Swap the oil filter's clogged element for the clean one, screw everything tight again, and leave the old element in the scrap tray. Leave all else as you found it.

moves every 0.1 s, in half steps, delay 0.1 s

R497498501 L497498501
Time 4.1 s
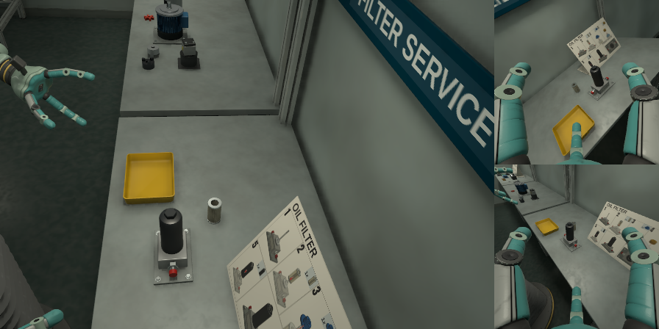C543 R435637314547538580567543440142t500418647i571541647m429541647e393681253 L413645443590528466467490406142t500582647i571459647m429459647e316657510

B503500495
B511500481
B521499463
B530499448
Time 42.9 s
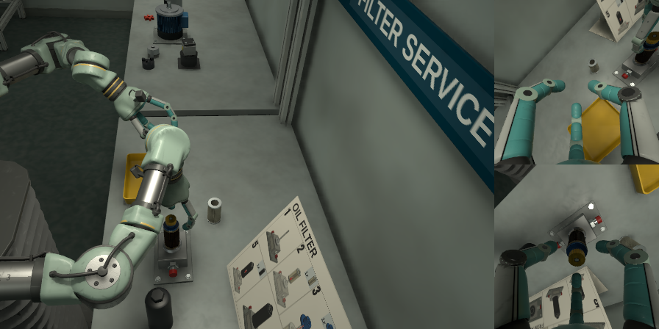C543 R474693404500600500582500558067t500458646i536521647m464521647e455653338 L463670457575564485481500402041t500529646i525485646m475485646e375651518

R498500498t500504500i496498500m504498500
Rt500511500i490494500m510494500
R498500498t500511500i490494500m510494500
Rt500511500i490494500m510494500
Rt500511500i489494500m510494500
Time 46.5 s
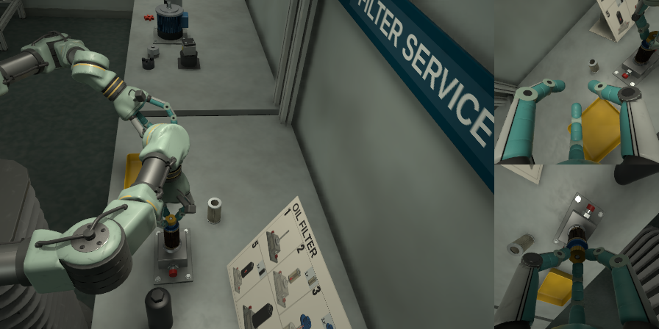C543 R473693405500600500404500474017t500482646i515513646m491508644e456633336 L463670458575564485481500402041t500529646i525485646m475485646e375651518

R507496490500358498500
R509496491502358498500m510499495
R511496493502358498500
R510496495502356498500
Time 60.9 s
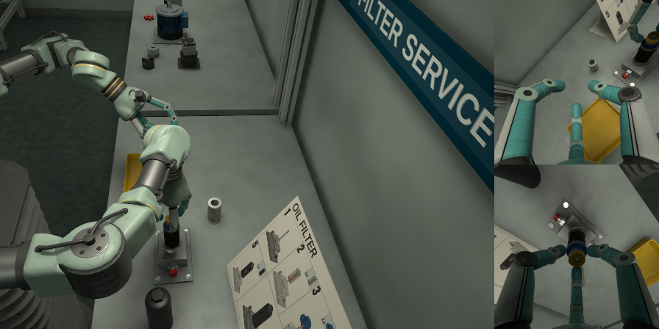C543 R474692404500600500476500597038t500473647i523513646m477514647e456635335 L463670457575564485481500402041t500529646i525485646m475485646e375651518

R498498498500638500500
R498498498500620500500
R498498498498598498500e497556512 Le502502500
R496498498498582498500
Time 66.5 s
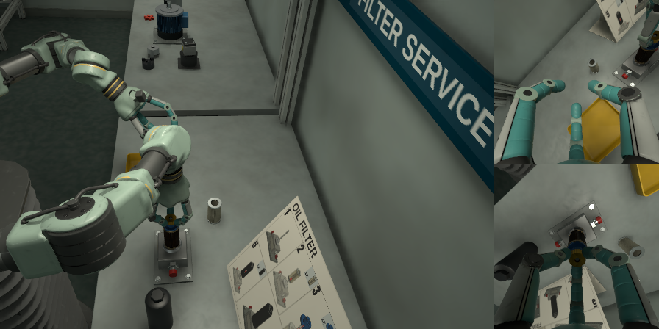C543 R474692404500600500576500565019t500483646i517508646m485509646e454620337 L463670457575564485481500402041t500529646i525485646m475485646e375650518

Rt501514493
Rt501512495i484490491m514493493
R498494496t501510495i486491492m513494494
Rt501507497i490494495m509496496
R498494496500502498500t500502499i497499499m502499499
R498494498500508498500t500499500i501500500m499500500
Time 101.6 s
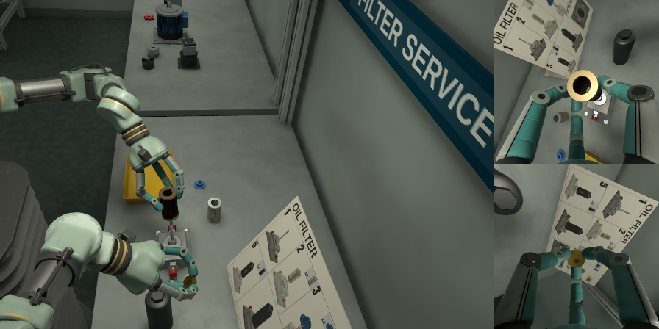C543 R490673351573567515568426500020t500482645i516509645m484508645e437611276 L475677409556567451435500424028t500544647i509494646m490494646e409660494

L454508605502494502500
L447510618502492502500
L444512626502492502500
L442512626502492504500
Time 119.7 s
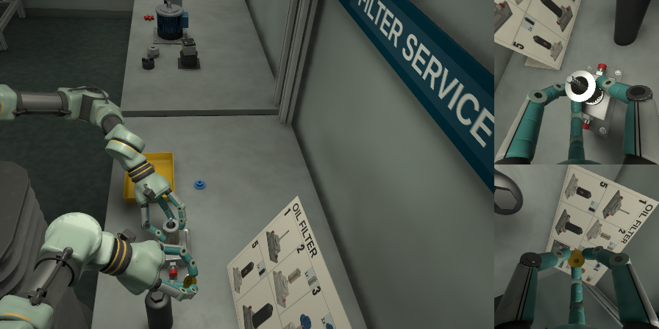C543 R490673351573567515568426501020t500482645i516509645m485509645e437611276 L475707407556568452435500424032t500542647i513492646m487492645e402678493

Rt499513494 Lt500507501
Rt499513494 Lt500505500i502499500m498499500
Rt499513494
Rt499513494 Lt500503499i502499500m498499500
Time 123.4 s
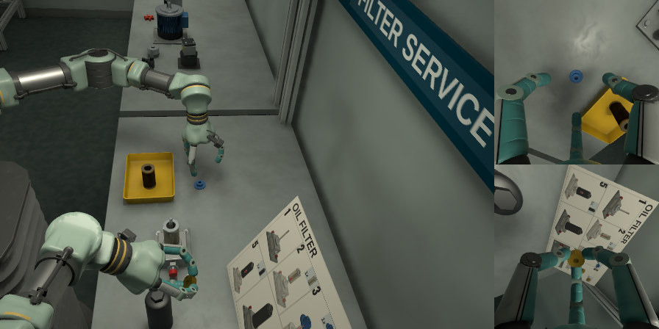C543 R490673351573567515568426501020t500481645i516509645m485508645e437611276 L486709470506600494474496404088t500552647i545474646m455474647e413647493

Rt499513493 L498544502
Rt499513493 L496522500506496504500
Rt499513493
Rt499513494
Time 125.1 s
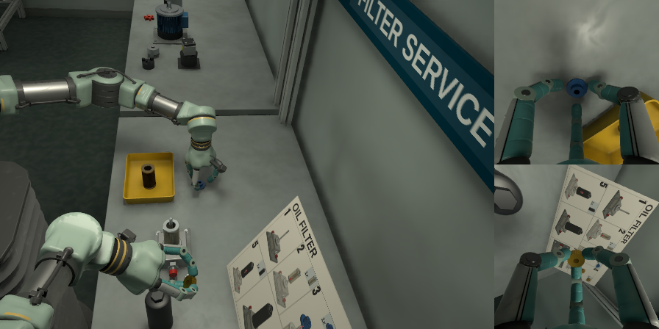C543 R490673351573567515568426501020t500482645i516509645m485508645e437611276 L486728471499600500479500402042t500528647i526485647m475485647e418657485

Rt499513494 Lt500494498i495503498m505503498
Rt499514493 Lt500499500i498501500m501500500
Rt499514493 Lt500501500
Rt499514493 Lm499499501
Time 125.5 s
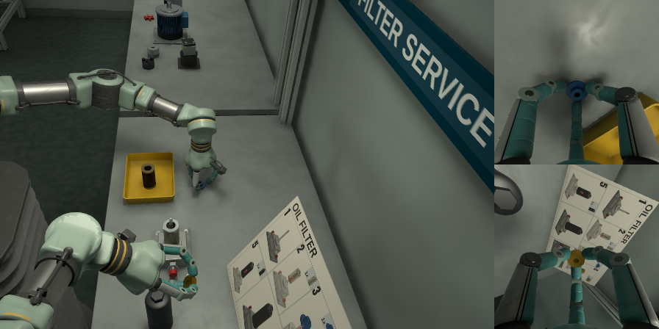C543 R490673351573567515568426501020t500481645i516509645m485508645e437611276 L486729471500600500479500402032t500524646i522488646m479488646e418658485

Rt499514493
Rt499514493 Lt500496500i497502500m503502500
Rt499514493 Lt500495500i496502500m504503500
Rt499514493 Lt500495500i496502500m504503500
Rt499514493 Lt500495500i496502500m504503500
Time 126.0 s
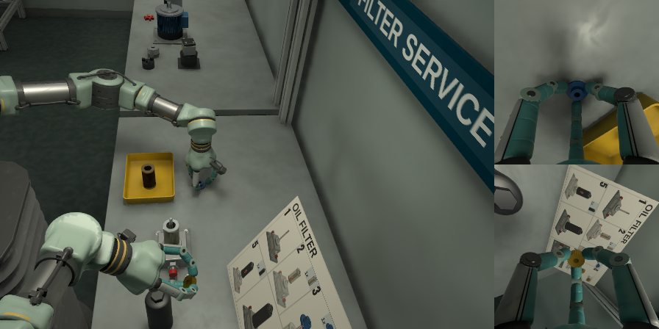C543 R490673351573567515568426501020t500481645i516509645m485508645e437611276 L486729471500600500479500402030t500523647i520488646m480488647e418658485

Rt499514493 Lt500495500i496502500m505503500
Rt499514493 Lt500495500i496502500m505503500
Rt499514493 Lt500495500i500501500m505503500
Rt499514493 Lt500498499i497502498m504502498
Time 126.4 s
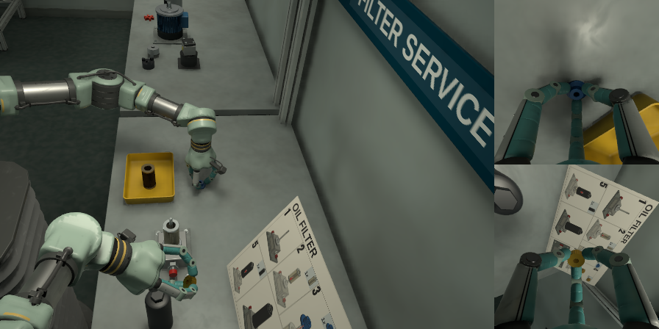C543 R490673351573567515568426501020t500481645i516509645m485508645e437611276 L486729471500600500479500402022t500518647i517490647m483491647e418658485

Rt499514493 Lt500495497i492504496m508504496
Rt499514493 Lt500492495i488507494m512507493
Rt499514493 Lt500491496i487507494
Rt499514493
Rt499514493
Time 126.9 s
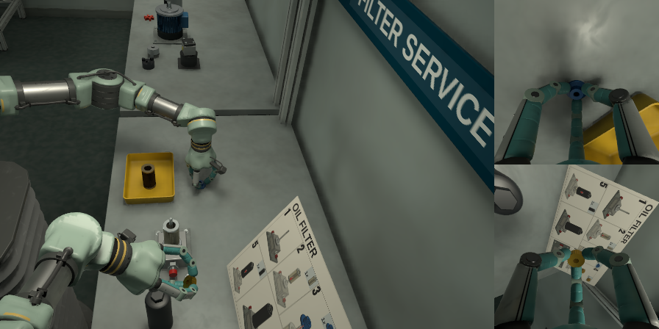C543 R490673351573567515568426501020t500481645i516509645m485508645e437611276 L486729471500600500479500402021t500517647i517490647m483491647e418658485

Rt499514493
Rt499514493 L496496500
Rt499514493 L496480500
Rt499514493 L496462500e502490500
Rt499514493 L498448500
Rt499514493 L498448500
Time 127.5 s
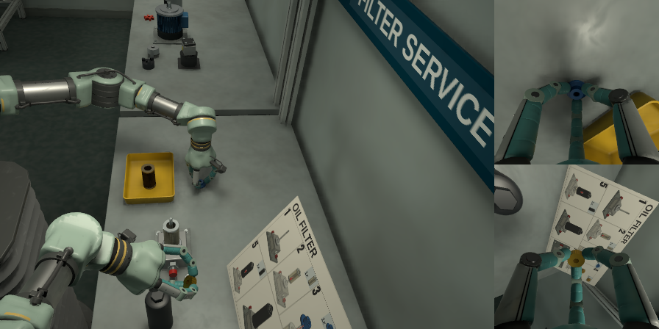C543 R490673351573567515568426501020t500481645i516509645m485508645e437611276 L486727471499600500479500402021t500517647i517490647m483491647e417657485

Rt499514493 L498462500
Rt499514493
Rt499514493
Rt499514493
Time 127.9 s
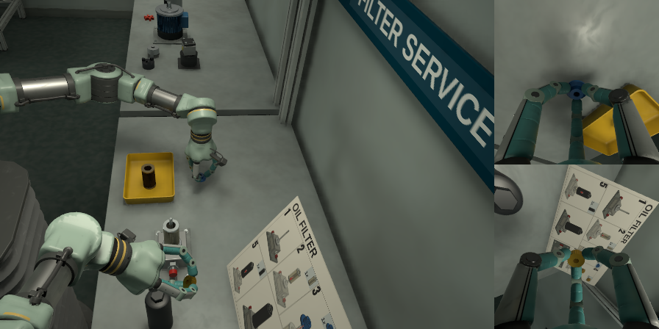C543 R490673351573567515568426501020t500481645i516509645m485508645e437611276 L486721471500600500479500402021t500517647i517490647m483491647e417654487

Rt499514493
Rt499514493
Rt499514493 L496484494
Rt499514493 L493466483
Rt499514493 L492438469
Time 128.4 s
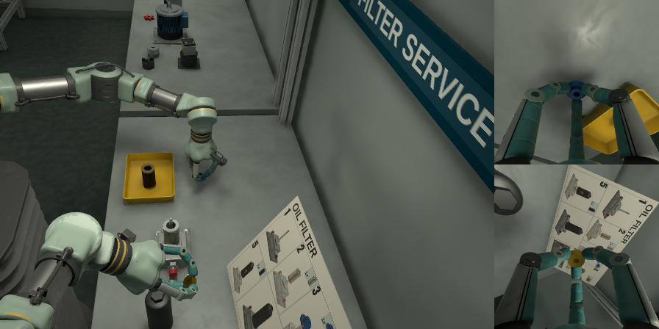C543 R490673351573567515568426501020t500481645i516509645m485508645e437611276 L486720470500600500479500402021t500517647i517490647m483491647e417653487

Rt499514493 L489412455
Rt499514493 L486394443
Rt499514493 L485384437
Rt499514493 L483386429
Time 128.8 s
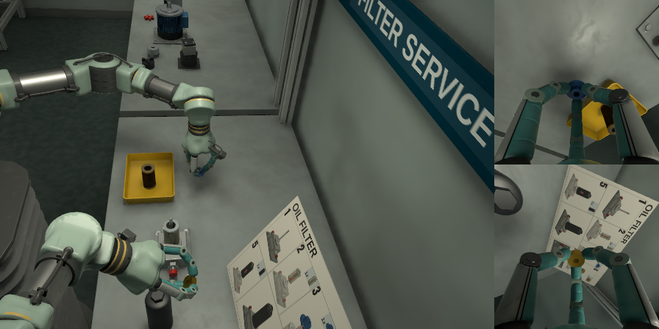C543 R490673351573567515568426501020t500481645i516509645m485508645e437611276 L485706463500600500479500402021t500517647i517490647m483491647e418647487

Rt499514493 L482394416
Rt499514493 L479410402
Rt499514493 L476428390
Rt499514493 L473448380e530480450
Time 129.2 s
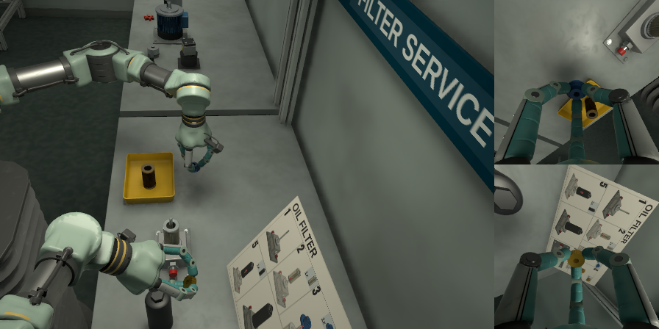C543 R490673351573567515568426501020t500481645i516509645m485508645e437611276 L482690450500600500479500402021t500517647i517490647m483491647e420636485

Rt499514493 L472468373e535494442
Rt499514493 L472486369e535508439
Rt499514493 L472494367
Rt499514493 L472500369
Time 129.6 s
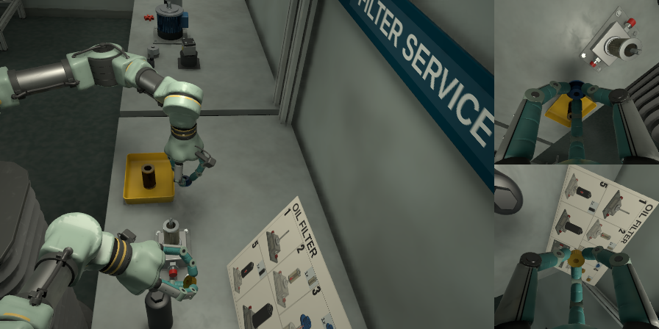C543 R490673351573567515568426500020t500481645i516509645m485508645e437611276 L478685429500600500479500402021t500517647i517490647m483491647e425634477

Rt499514493 L472502373
Rt499514493 L474502390498500500500
Rt499514493 L479500412
Rt499514493 L486498443
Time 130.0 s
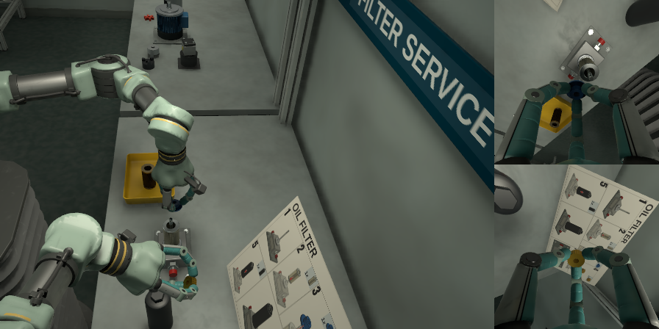C543 R490673351573567515568426500020t500481645i516509645m485508645e437611276 L474686409500600500479500402021t500517647i517490647m483491647e430635465

Rt499514493 L490498469
Rt499514493
Rt499514493
Rt499514493
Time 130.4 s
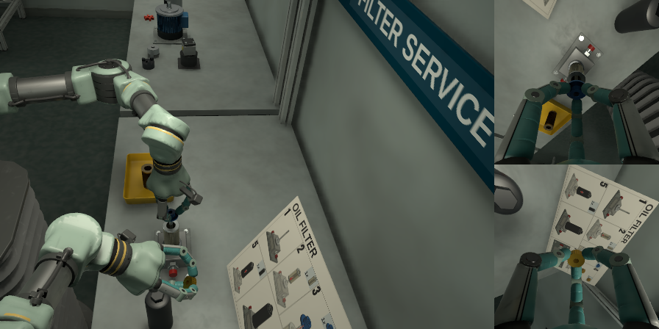C543 R490673351573567515568426500020t500481645i516509645m485508645e437611277 L473686403500600500479500402021t500517647i517490647m483491647e432635460

Rt499514493
Rt499514493
Rt499514493
Rt499514493
Rt499514493
Rt499514493 L498498504
Rt499514493
Rt499514493 L498498504
Rt499514493
Rt499514493
Rt499514493
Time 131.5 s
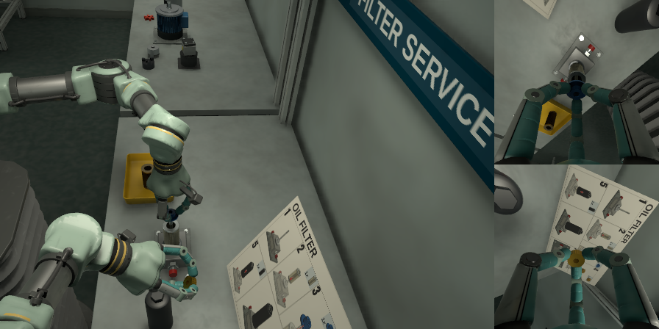C543 R490673351573567515568426500020t500481645i516509645m485508645e437611276 L473686403500600500479500402021t500517647i517490647m483491647e432635460

Rt499514493
Rt499514493 L496498502
Rt499514493 L496504504
Rt499514493 L496512504
Rt499514493 L496518504
Rt499514493 L498522502
Rt499514493 L498524502
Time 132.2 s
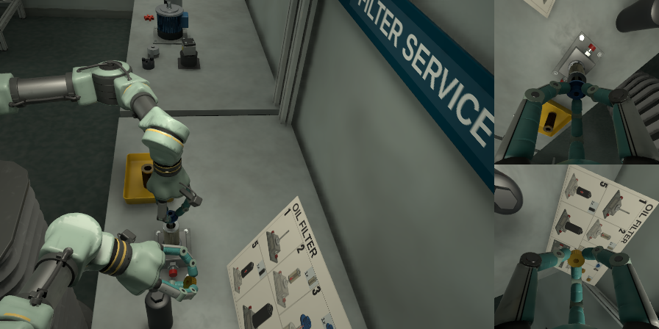C543 R490673351573567515568426500020t500481645i516509645m485508645e437611276 L473688404500600500479500402021t500517647i517490647m483491647e432636461

Rt499514493 L498528502e502526498
Rt499514493 L496530502e500532498
Rt499514493 L496530502
Rt499514493 L498520502
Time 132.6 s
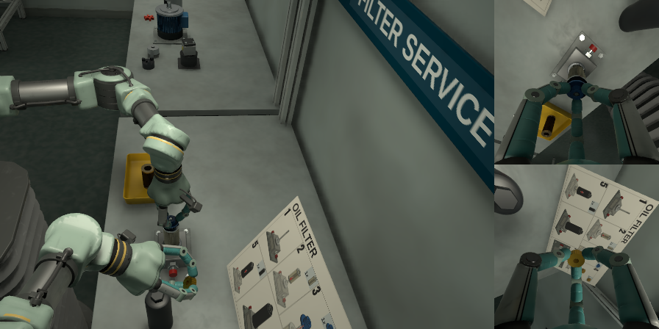C543 R490674351573567515568426500020t500481645i516509645m485508645e437611276 L473693404500600500479500402021t500517647i517490647m483491647e432640461

Rt499514493
Rt499514493
Rt499514493
Rt499514493
Rt499514493
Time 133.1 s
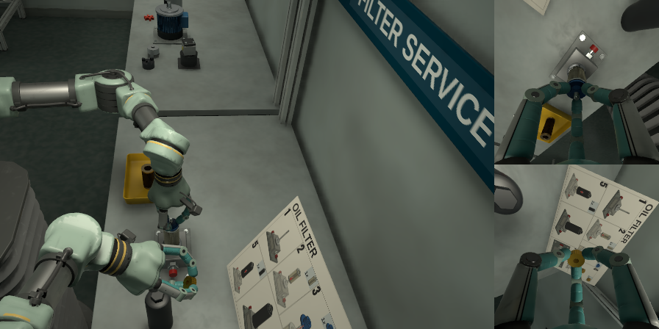C543 R490673351573567515568426500020t500481645i516509645m485508645e437611276 L473695404500600500479500402021t500518647i517490647m483491647e432642461

Rt499514493
Rt499514493
Rt499514493 Lt500493496i489506494m511506494
Rt499514493 Lt500500498i496502497m504501497
Rt499514493 Lt500508500i504497499m495497499
Rt499514493 Lt500510501i507495500m493495500
Rt499514493 Lt500510501i508495501m492494500
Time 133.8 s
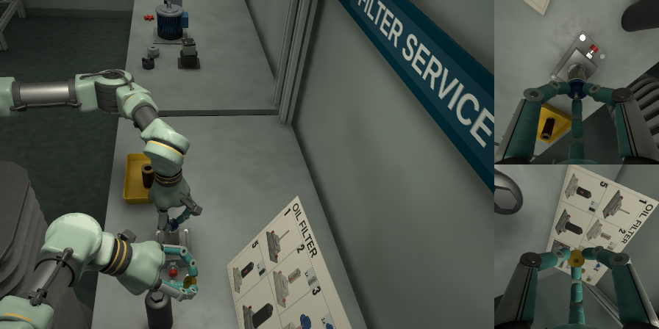C543 R490673351573567515568426500020t500481645i516509645m485508645e437611276 L473696404500600500479500402026t500522646i518490646m482490646e432642461

Rt499514493 Lt500505500i505497501m495497500
Rt499514493 Lt500501500
Rt499514493
Rt499514493 L496484502
Rt499514493 L498460502
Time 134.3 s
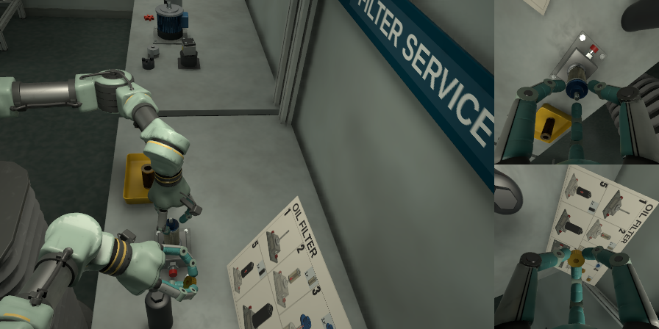C543 R490673351573567515568426500020t500481645i516509645m485508645e437611276 L473695404500600500479500402040t500528647i524486647m476486646e432642461

Rt499514493 L495440514498500494500
Rt499514493 L492432531497500486500
R493498515496498504500t499514493 L485436563494500473500
R487500539491494513500t499514493 L479448595491500461500
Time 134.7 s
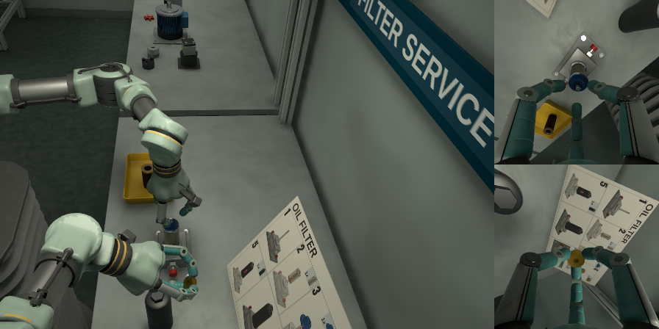C543 R490673351573567515568426500020t500481645i516509645m485508645e437611276 L473688405503600499479500402040t500528647i525486647m476486646e431638463

R480504571482486527500t499514493 L475456620488502449500e418522648
R472508600475480538500t499514493 L471462636486502443500e398538657
R467512620472476548500t499514493 L471462640487502441500
R462514629472472554500t499514493 L471462640487500441500
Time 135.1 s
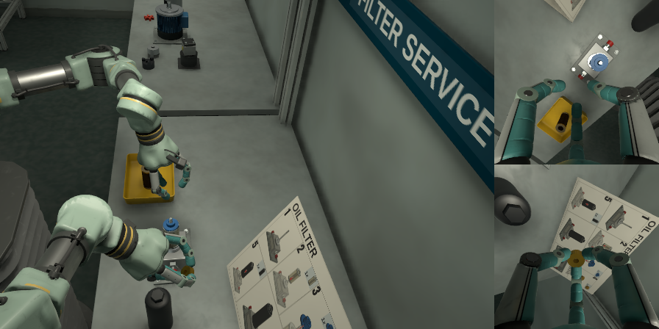C543 R487675359564576513575435510020t500481645i516509645m485508645e441607286 L471681422528596493478499402040t500528647i525486647m476486646e419639485

R462514633474470556500t499514493 L471462636487500441500
R460514633476468556500t499514493 L472464632489500441500
R460516631480466557500t499514493 L475468618490500447500
R462516627482466555500t499514493 L479474595493502457500
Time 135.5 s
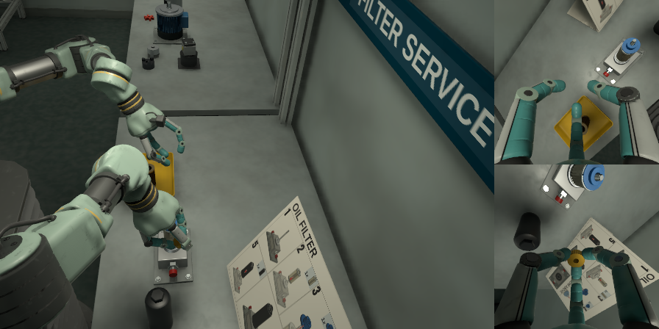C543 R481678380536593507588464532020t500481645i516509645m485508645e448603310 L468675444557581486478499402040t500528647i525486647m476486646e395646508

R465518612486470549500t499514493 L485480563494502471500
R473520590491476539500t499514493 L494488532
R479526561496482530500t499514493 L497492510
R487534535499488518500t499514493 L498496500500500498500
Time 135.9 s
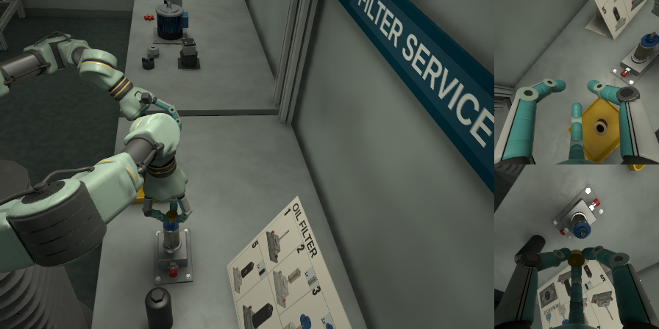C543 R475682400508600501587493549020t500482645i516509645m485508645e450607332 L465671458572567483477500403040t500528647i525486647m476486646e377650517

R493534515t499514493 L498496498
Rt499514493i486492492
Rt499514493
Rt499514493
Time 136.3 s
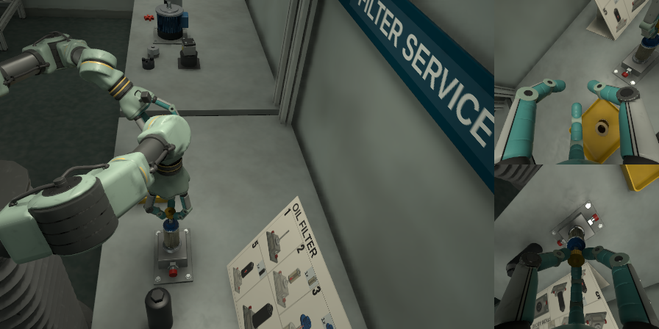C543 R473687404500600500584500553020t500482645i516509645m485508645e451612339 L466671458572567483477500403040t500528647i525486647m476486646e377650517

R498498498t499514493
Rt499514493
Rt499514493
Rt499514493
Rt499514493
Rt499514493
R498496496t499514493 L498496494
R498496494t499514493i485493492 L499496492
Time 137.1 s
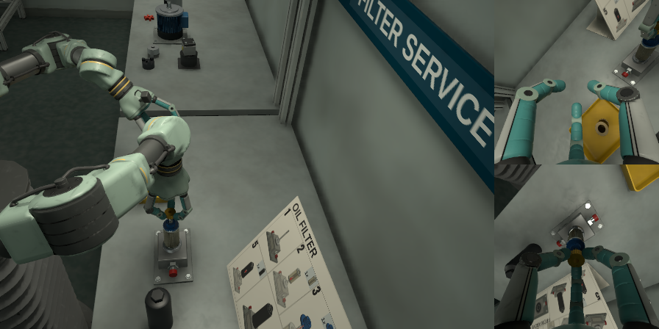C543 R473688404500600500585500553020t500482645i516508645m485509645e452612339 L465671458572567483477500403040t500528647i525486647m476486646e377650517

Rt499514493
R496498494t499514493 L498498494
Rt499514493
Rt499514493
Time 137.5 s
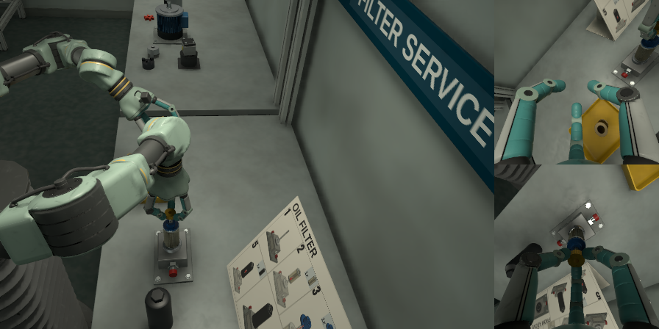C543 R473688404500600500585500553020t500482645i516509645m485509645e452612338 L466671457572567483477500403040t500528647i525486647m476486646e377650517

Rt499514493
Rt499514493
R498498498500496500500t499514493
R498502498500488500500t499514493
R498504498500482500500t499514493
R498506498500480500500t499514493
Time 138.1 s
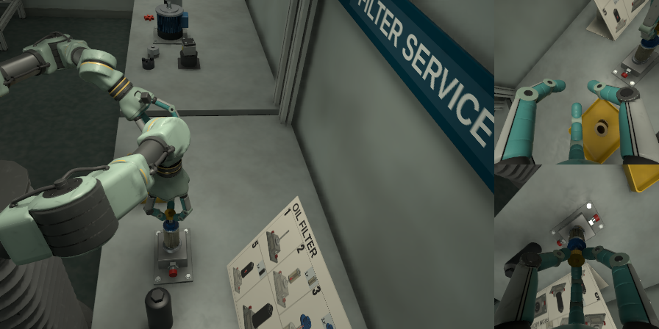C543 R473688404500600500583500556020t500482645i516509645m485509645e452612338 L466671457572567483477500403040t500528647i525486647m476486646e377651517

R500510498500484500500t499514493
R498514496t499514493
R498516496t499514493
R498516496t499514493
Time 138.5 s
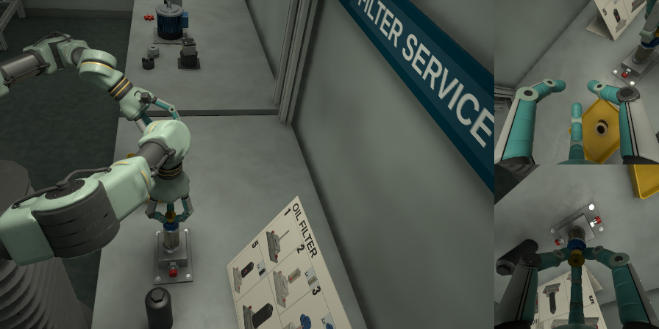C543 R473690404500600500578500563020t500482645i516509645m485509645e452614339 L466671457572567483477500403040t500528647i525486647m476486646e377651517

R498512498t499514493
R496508498t499514493
Rt499514493
Rt499514493
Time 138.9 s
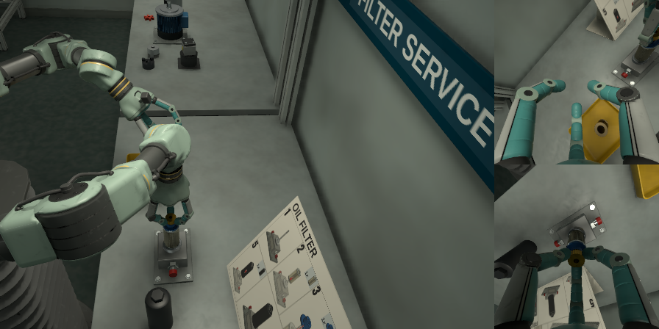C543 R473692404500600500578500563020t500482645i516509645m485509645e452615339 L466671457572567483477500403040t500528647i525486647m476486646e377651517

Rt499514493m518488489
Rt499513493
Rt499513493m517488489
Rt499513493
R498498496500514500500t499513493
R498498496500552500500t499513493
R498498496500594500500t499513494
R498498498500624500500t499513494
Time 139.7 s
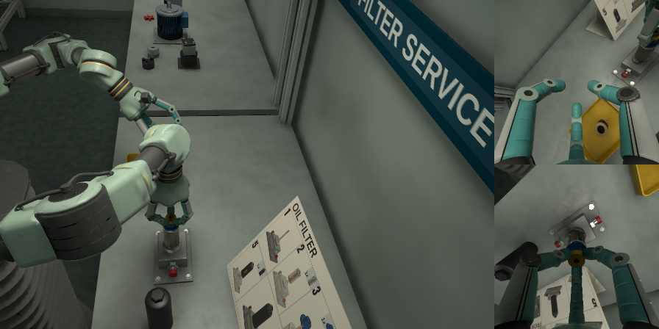C543 R473692404500600500582500557020t500482644i516509645m485509645e452615339 L466671457572567483477500403040t500528647i525486647m476486646e377651517

R498498498500638500500t499513494
R498498498498642500500t499513494
R498500496498642500500t499513493
R498500496498642500500t499514493
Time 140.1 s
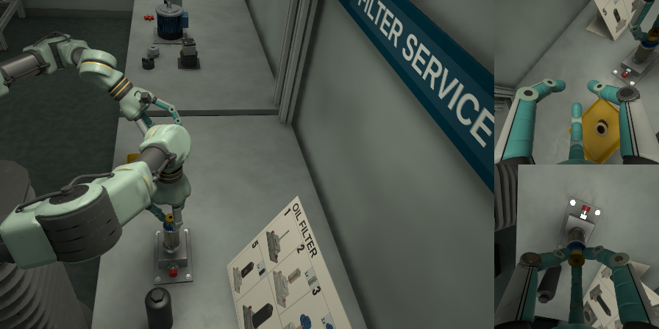C543 R474692404500600500599500488020t500482645i516509645m485509645e453616338 L466671457572567483477500403040t500528647i525486647m476486646e377651517

R498500496500642500500t499514493
R498498496500644500500t499513493
R498498496500644500500t499513493e506520500
R498500498498642500500t499513493i484493492
